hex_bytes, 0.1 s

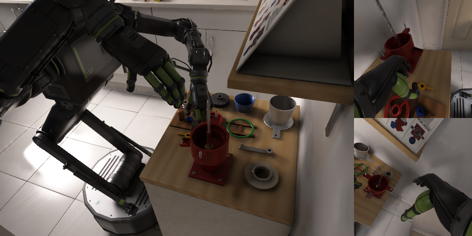R -76 293 404, 0 100 0, 93 0 -37, 96, tips 15 -12 123, 21 106 124, 4 106 125, -13 107 122, -28 104 102. L -13 598 628, -33 93 -13, -32 2 95, 22, tips 16 -21 106, 17 -73 107, 6 -43 74, -10 -40 66, -22 -39 60. Base. Camera 686, -7 68 73, 99 10 0

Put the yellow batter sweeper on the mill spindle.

8008008008008008000008008008008008008008008008008008008008008008007EE8158807BA81489DC53800800800800800800800800800800800800800800800800800800
